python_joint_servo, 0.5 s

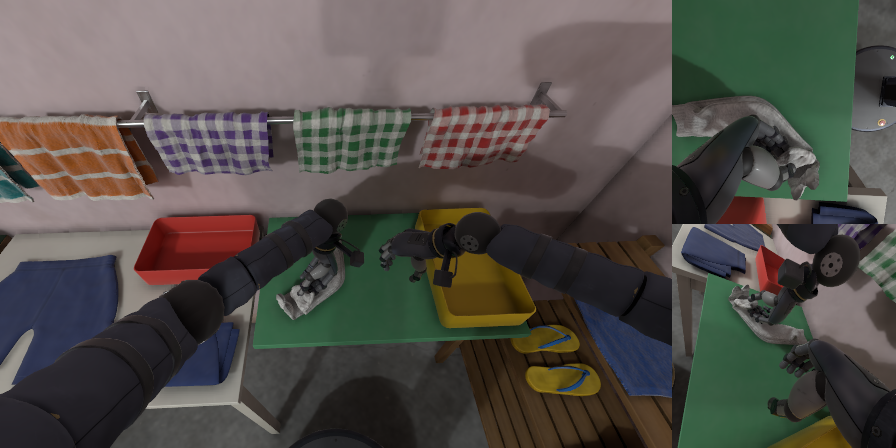R joints 48 50 -72 101 69 -44 -12, 497 -149 922, -1 0 -100, 54 84 0, 47, tips 15 16 125, 21 78 125, 4 78 125, -12 78 122, -28 81 109. L joints 46 1 -59 55 37 -99 -9, 480 73 856, -48 62 -62, -37 49 79, 16, tips 15 -31 124, 21 -62 125, 4 -63 125, -12 -60 121, -28 -61 109. Torso joints 827. Base. Head 0 50. Camera 127 0 1534, 64 0 -77, 0 -100 0
right.servo_j([0.837, 0.866, -1.256, 1.759, 1.202, -0.767, -0.207])
right.gripper.move(0.047)
right.move_thumb(0.015, 0.016, 0.125)
right.move_index(0.021, 0.078, 0.125)
right.move_middle(0.004, 0.078, 0.125)
right.move_ring(-0.012, 0.078, 0.122)
right.move_little(-0.028, 0.081, 0.109)
left.servo_j([0.806, 0.019, -1.026, 0.953, 0.641, -1.722, -0.161])
left.gripper.move(0.016)
left.move_thumb(0.015, -0.031, 0.124)
left.move_index(0.021, -0.062, 0.125)
left.move_middle(0.004, -0.063, 0.125)
left.move_ring(-0.012, -0.060, 0.121)
left.move_little(-0.028, -0.061, 0.109)
torso.move(0.827)
base.move(0.000, 0.000, 0.000)
head.move(0.000, 0.874)

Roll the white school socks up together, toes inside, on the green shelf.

right.servo_j([0.837, 0.866, -1.256, 1.760, 1.201, -0.767, -0.206])
right.move_middle(0.004, 0.079, 0.125)
right.move_ring(-0.012, 0.079, 0.122)
right.move_little(-0.028, 0.080, 0.109)
left.servo_j([0.805, 0.033, -1.005, 1.014, 0.644, -1.704, -0.147])
left.gripper.move(0.030)
left.move_thumb(0.015, -0.025, 0.124)
left.move_index(0.021, -0.069, 0.125)
left.move_middle(0.004, -0.069, 0.125)
left.move_ring(-0.012, -0.070, 0.121)
left.move_little(-0.027, -0.072, 0.109)
head.move(0.002, 0.874)
